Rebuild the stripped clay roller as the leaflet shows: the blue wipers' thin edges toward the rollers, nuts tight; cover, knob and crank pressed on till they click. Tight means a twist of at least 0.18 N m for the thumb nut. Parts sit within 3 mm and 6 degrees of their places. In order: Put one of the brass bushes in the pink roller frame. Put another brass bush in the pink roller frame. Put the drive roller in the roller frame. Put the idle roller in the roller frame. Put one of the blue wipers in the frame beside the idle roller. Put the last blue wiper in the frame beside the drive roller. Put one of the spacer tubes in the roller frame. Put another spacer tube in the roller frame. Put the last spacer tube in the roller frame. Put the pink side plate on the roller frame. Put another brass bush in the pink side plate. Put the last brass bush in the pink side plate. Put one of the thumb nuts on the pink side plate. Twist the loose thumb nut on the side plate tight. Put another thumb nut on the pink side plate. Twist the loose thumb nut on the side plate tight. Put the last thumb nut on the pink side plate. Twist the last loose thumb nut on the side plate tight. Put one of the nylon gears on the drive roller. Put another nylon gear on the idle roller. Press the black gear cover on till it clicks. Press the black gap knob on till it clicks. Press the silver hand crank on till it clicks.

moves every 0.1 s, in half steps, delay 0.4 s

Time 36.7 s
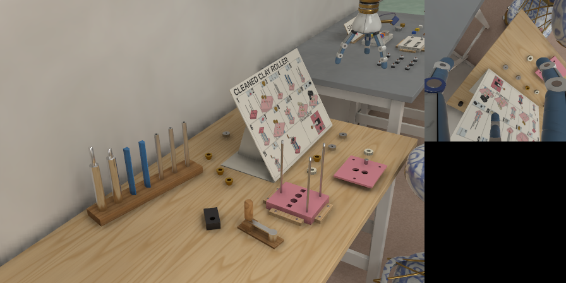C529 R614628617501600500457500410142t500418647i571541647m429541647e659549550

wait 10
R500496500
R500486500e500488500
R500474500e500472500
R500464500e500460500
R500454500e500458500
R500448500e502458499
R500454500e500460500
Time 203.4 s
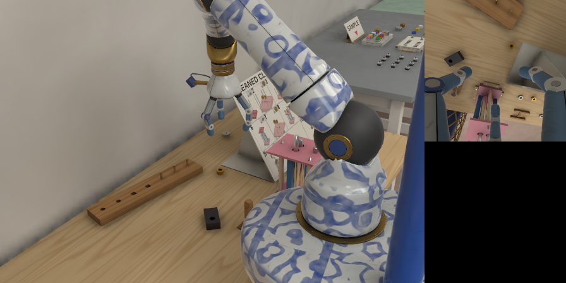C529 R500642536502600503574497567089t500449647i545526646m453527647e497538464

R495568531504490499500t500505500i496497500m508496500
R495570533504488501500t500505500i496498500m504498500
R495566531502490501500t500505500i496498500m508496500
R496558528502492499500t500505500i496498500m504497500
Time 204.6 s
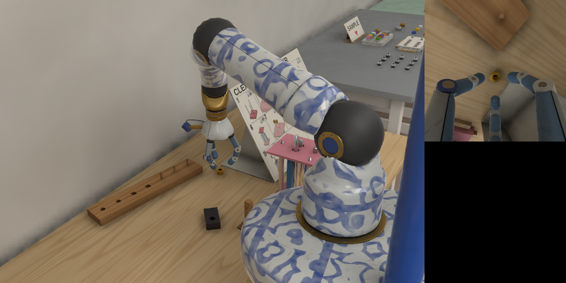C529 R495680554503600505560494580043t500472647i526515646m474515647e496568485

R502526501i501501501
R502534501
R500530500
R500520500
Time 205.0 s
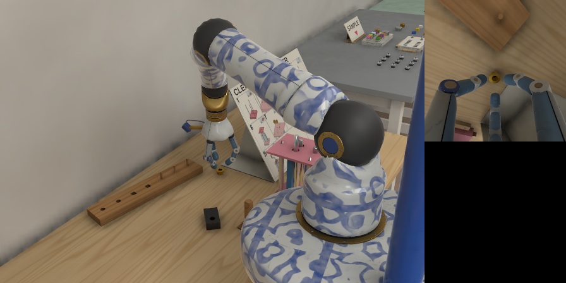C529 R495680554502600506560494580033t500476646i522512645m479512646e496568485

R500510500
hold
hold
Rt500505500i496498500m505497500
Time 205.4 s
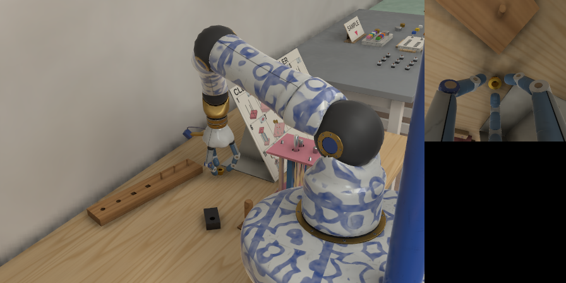C529 R495686554502600506560494580036t500474647i523513646m478513647e496573487

hold
Rt500505500i496497500m505497500
Rt500505500i496497500m505497500
Rt500505500i496497500m505497500
Rt500505500i496498500m505497500
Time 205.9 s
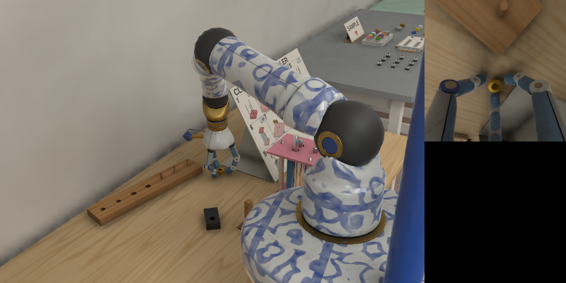C529 R495688554502600506560494580032t500476647i521513647m480512647e496574487

Rt500501500i496498500m501499500
Rt500504498i496498498m505497497
Rt500507497i492495496m509495495
Rt500507497
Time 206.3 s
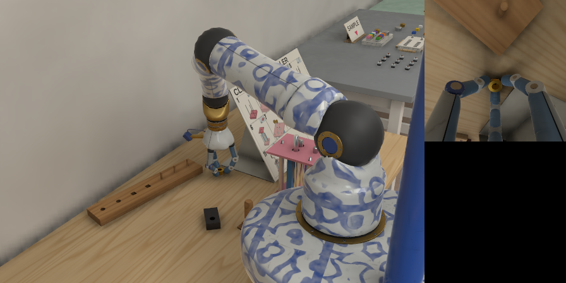C529 R495688554502600506560494580021t500482647i517510647m484509647e496574487

hold
Rm508495496
hold
hold
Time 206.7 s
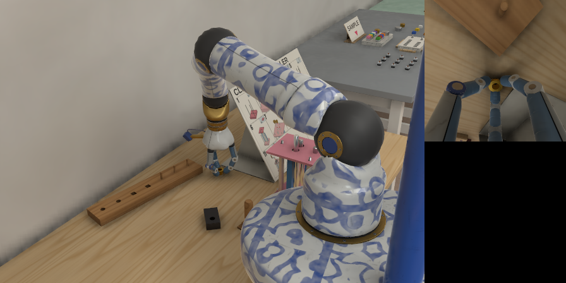C529 R495688554502600506560494580019t500483647i516509647m485509647e496574487

R500478500e493488490
R499454498500498500500
R501438496500496500500
R502432493499492498500
R502428485499486498500
R504428474498478499500t500508496i491495495m509494495
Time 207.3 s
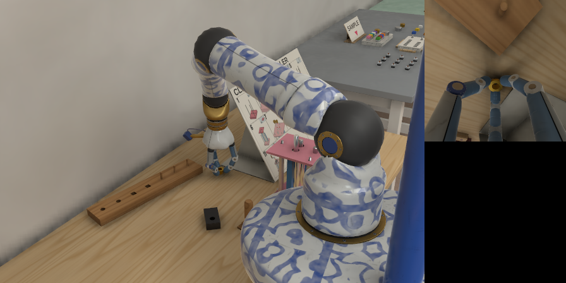C529 R495684554502600506559494580019t500483647i516509647m486509647e495570485

R509428453498460499500i489495495m510493495
R511430434497442497500t500509496i489495494m511493494
R519438425496430495500
R530446426494422495500
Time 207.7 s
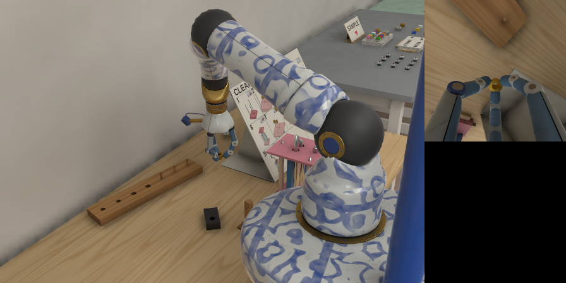C529 R495671552502600507554493584019t500483647i516509647m486509647e496561482

R545448434495420497500i490494495
R553448442495420497500
R562448450495420497500
R570448456495420497500
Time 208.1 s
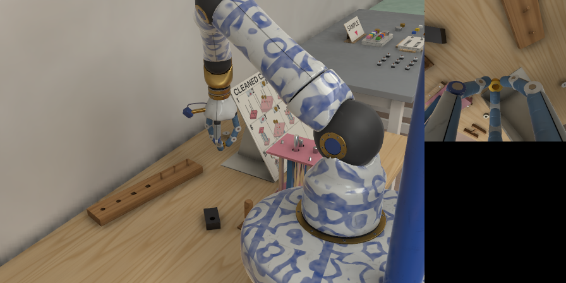C529 R498657540502600506518494598018t500483646i515509646m485508647e500543472

R576448460497422497500
R579446463497422497500
R579444465497420497500
R580448467497422497500
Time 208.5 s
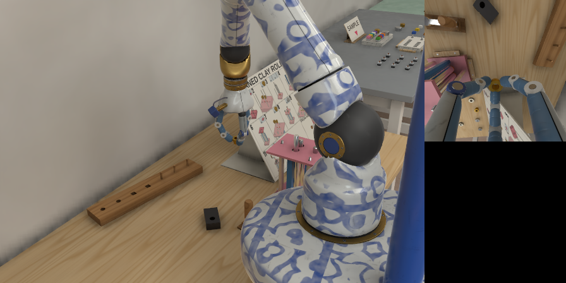C529 R509645526501600504459497591018t500483646i515509646m485508647e514526465

R578458468498424499500
R570472470498430499500
R550498478498452499500
R528520489498472499500
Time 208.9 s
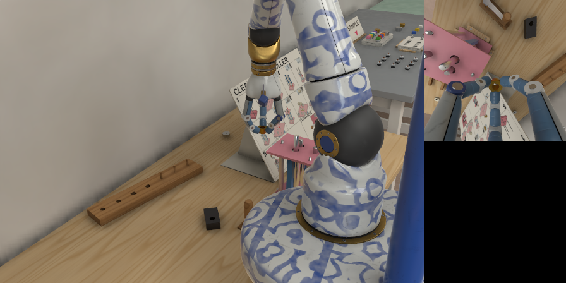C529 R528632517500600502411499546018t500483646i515509646m485508647e533513454

R513520496
R504506499499496498500t500507497i492495496m510494495
Rt500506497i494496497m508495496
R500500500
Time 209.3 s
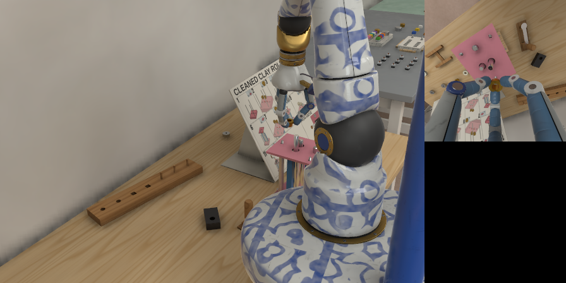C529 R540628511499600501400499506018t500483646i515509646m485508647e540511450

hold
R505504490
R510508484
R509506489
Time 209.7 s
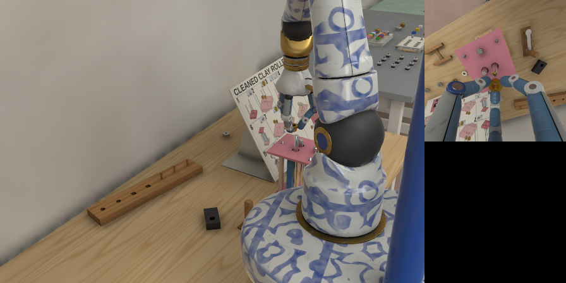C529 R542630511500600500400500500019t500483647i516509646m485508647e540511451

hold
hold
hold
R500500500
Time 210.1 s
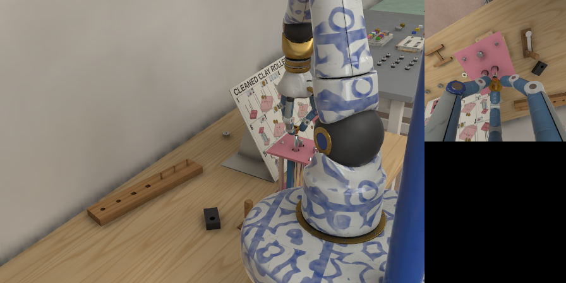C529 R543631509500600500400500500019t500483646i516509646m485508647e540511451

R500502500
R500504500
R500508500
R500510500
R500510500
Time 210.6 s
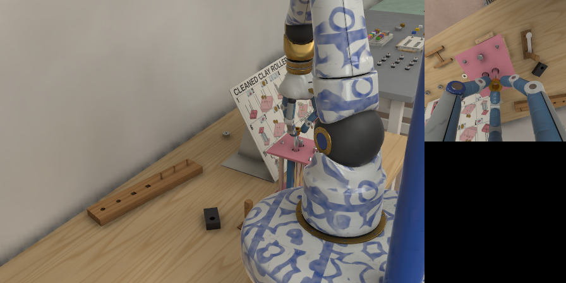C529 R544632508500600500400500501019t500483646i516509646m485508647e540511451

R500506500
hold
hold
R499516498
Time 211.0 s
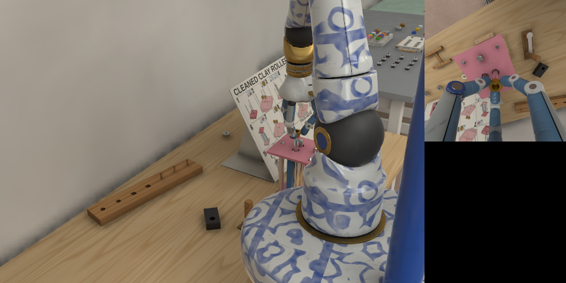C529 R544634508500600500400500501019t500483646i516509646m485508647e540512452

R498534499
R498536501
R500530500
R499518498
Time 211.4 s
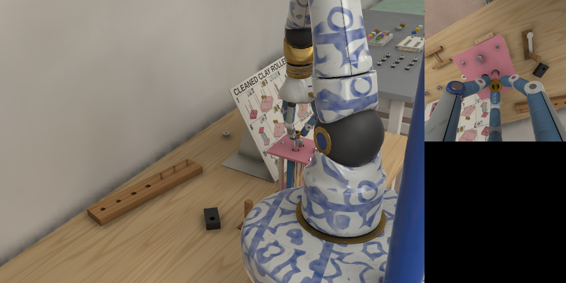C529 R544635508500600500400500501019t500483646i516509646m485508647e540512453

hold
R500500500
hold
hold
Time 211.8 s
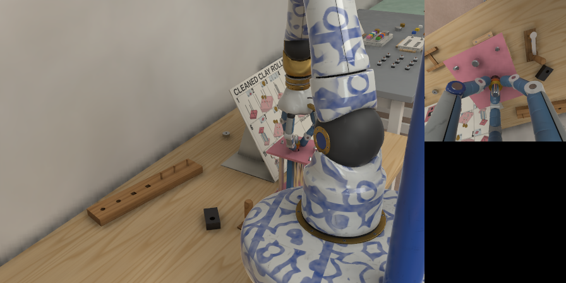C529 R544642508501600500400501500019t500483646i516509646m485508647e538514458

hold
R498502501
R500506500
R500510500
R500510500
R500510500
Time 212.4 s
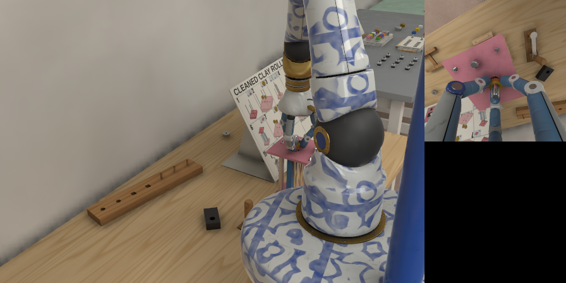C529 R543642508501600500400501501019t500483646i516509646m485508647e538515459

R500498500
hold
hold
hold
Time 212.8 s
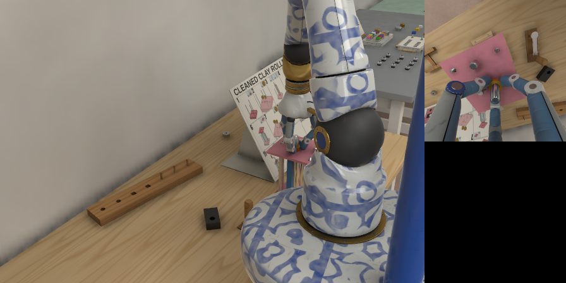C529 R543644508501600500400501501019t500483646i516509646m486508646e538515460

hold
hold
Rt500503499i496498498m504497498
Rt500499500i499500500m501500500
Ri501500500m499500500
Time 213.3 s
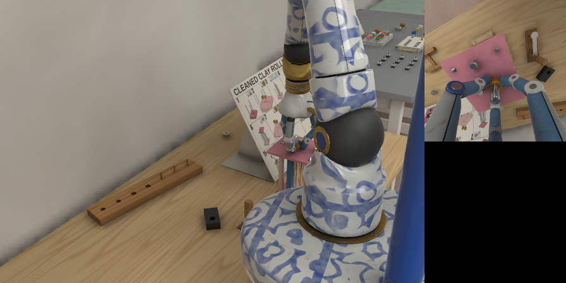C529 R543644508501600500400501501019t500483646i516509646m486508646e538515460

Rt500499500i502501500m499501500
Rt500498500i502501500m498501500
Rt500498500i502502500m498501500
hold
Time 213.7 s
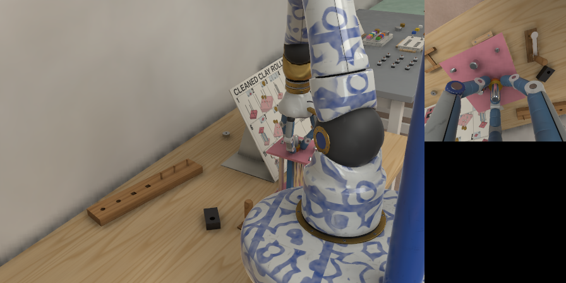C529 R543644508501600500400501500021t500481647i517509646m485509647e538515460

Rt500498500i500501500m497502500
hold
hold
hold
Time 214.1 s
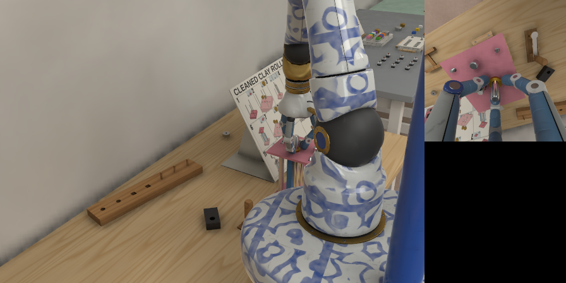C529 R543644508501600500400501500026t500479647i519511646m483510647e538515460

hold
R500476500
R500450500t500497500i503501500m498501500
R501428504i503502500m497501500
R506420513
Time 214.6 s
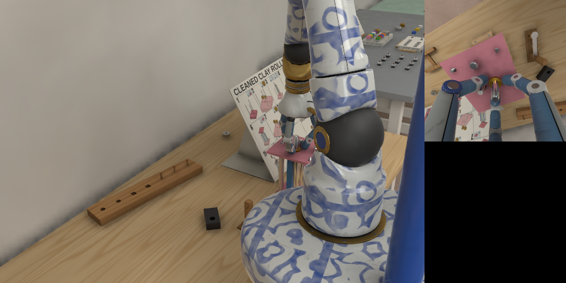C529 R543644508501600500400501500029t500478647i519511646m481511647e538515460

R517442535
R528476556
R534512575
R537538581
